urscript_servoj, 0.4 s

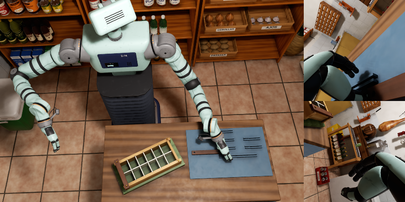R joints 17 72 -8 125 70 -65 25, 475 -320 203, 39 -16 -91, 79 56 24, 24, tips 13 21 105, 18 57 105, 3 57 105. L joints 13 29 14 90 17 -66 36, 510 528 30, 18 31 -93, -87 -40 -30, 38, tips 12 -14 104, 18 -64 105, 4 -65 105. Torso joints 319. Base. Camera 910 188 1487, -45 -2 -89, 4 100 -4
servoj([0.2952, 1.2584, -0.1479, 2.1744, 1.2157, -1.1283, 0.4318]) # right
rq_move(180) # right
set_thumb([0.013, 0.021, 0.105]) # right
set_index([0.018, 0.057, 0.105]) # right
set_middle([0.003, 0.057, 0.105]) # right
servoj([0.2302, 0.5003, 0.2524, 1.5642, 0.2999, -1.1558, 0.6225]) # left
rq_move(135) # left
set_thumb([0.012, -0.014, 0.104]) # left
set_index([0.018, -0.064, 0.105]) # left
set_middle([0.004, -0.065, 0.105]) # left
set_torso([0.319])
set_base([0.000, 0.000, 0.0000])

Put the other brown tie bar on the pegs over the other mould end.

rq_move(179) # right
set_thumb([0.012, 0.020, 0.105]) # right
servoj([0.2300, 0.4638, 0.2463, 1.6161, 0.2814, -1.2102, 0.6439]) # left
rq_move(134) # left
set_thumb([0.013, -0.014, 0.104]) # left
set_middle([0.004, -0.064, 0.105]) # left
set_base([0.000, 0.000, -0.0002])
